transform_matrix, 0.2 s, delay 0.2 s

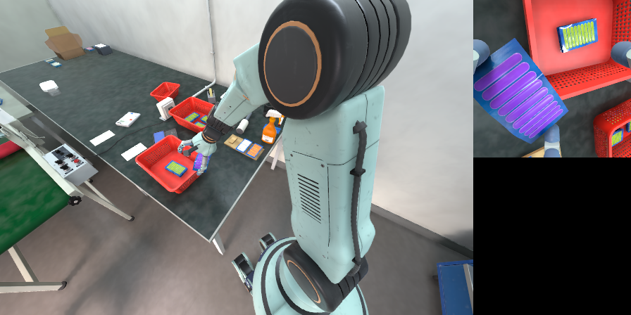R 475 89 210, 33 38 -86, 93 -26 25, 120, tips 0 -70 147, 58 33 147, -58 33 146. Base. Head -33 52. Camera 38 169 732, 52 -34 -79, -54 -84 0
matrix: 0.134 0.933 0.333 0.475 0.888 -0.262 0.377 0.089 0.439 0.246 -0.864 0.210; gripper: 0.120; thumb: 0.000 -0.070 0.147; index: 0.058 0.033 0.147; middle: -0.058 0.033 0.146
base: 0.000 0.000 0.000
head: -0.575 0.905

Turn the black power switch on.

matrix: 0.134 0.933 0.333 0.475 0.888 -0.262 0.378 0.089 0.440 0.245 -0.864 0.210; gripper: 0.119; thumb: 0.000 -0.069 0.147; middle: -0.058 0.033 0.147
head: -0.489 0.895
